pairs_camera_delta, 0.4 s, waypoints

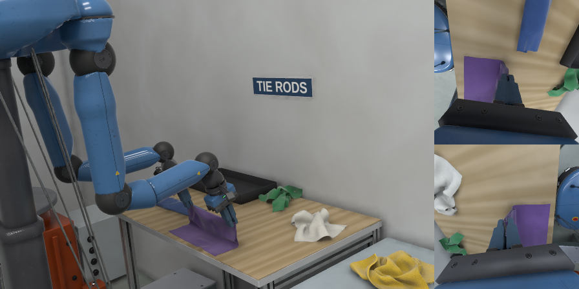R 46 248 1627, 36 84 40, -71 52 -47, 8. L -106 215 1837, 36 84 40, 71 -52 47, 3. Base. Camera 1544, -9 -97 -22

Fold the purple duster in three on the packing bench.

R: position x=-7 y=-2 z=-6 rotation rx=+0.8 ry=+0.3 rz=-1.6 grip=-1 | L: position x=-8 y=-1 z=-5 rotation rx=+1.3 ry=+0.2 rz=-1.6 grip=-3 | base forward=+0 left=+0 turn_left=+0.0
